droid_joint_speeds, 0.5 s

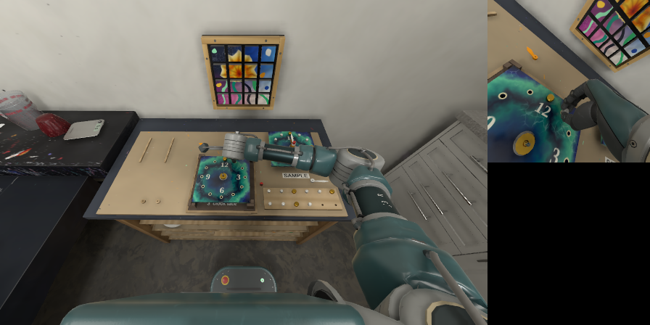R joints 66 23 -87 100 30 -80 80, 553 40 881, 0 0 -100, 100 0 0, 3, tips 15 35 124, 24 52 124, 7 55 126, -10 43 56, -22 42 50. Torso joints 729. Base. Head 0 54. Camera 127 -2 1441, 59 0 -81, 0 -100 0

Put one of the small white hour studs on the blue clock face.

[-0.03, 0.00, -0.01, -0.02, -0.03, 0.03, 0.00, 1.00, 0.000, 0.000, 0.000, 0.001, 0.002, 0.001, 0.000, 0.000, 0.000, 0.000, 0.000, 0.000, 0.000, 0.000, 0.000, 0.000, 0.000, 0.000, 0.000, 0.00, 0.00]
